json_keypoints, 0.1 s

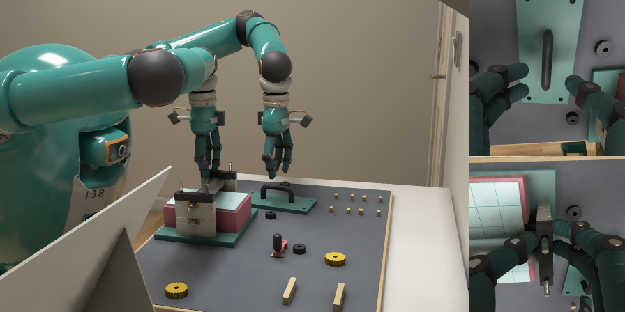R 320 133 916, 2 4 -100, -17 98 4, 10, tips 0 -16 145, 12 12 146, -12 11 147. L 442 239 900, 0 1 -100, 0 -100 -1, 35, tips 0 27 146, 12 -26 146, -12 -26 146. Base. Camera 898 -932 1285, -42 87 -27, 90 43 -2
{"right": {"points": [317.7, 127.8, 1036.1, 322.6, 118.1, 915.7, 317.4, 147.7, 916.8], "thumb": [0.0, -15.9, 144.9], "index": [11.5, 11.6, 146.2], "middle": [-11.5, 10.9, 146.6]}, "left": {"points": [441.5, 238.3, 1020.5, 442.0, 211.4, 900.3, 441.9, 266.9, 900.7], "thumb": [0.0, 26.9, 145.5], "index": [11.5, -25.7, 146.3], "middle": [-11.5, -25.7, 146.3]}, "base": [0.0, 0.0, 0.000]}

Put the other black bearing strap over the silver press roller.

{"right": {"points": [317.6, 127.8, 1036.1, 321.6, 123.1, 915.9, 318.1, 142.8, 916.7], "thumb": [0.0, -5.9, 140.9], "index": [11.5, 4.6, 143.2], "middle": [-11.5, 0.9, 142.6]}, "left": {"points": [441.5, 238.6, 1020.5, 442.0, 211.3, 900.3, 441.9, 267.4, 900.7], "thumb": [0.0, 27.5, 145.7], "index": [11.5, -26.1, 146.4], "middle": [-11.5, -26.0, 146.4]}, "base": [0.2, -0.2, 0.000]}
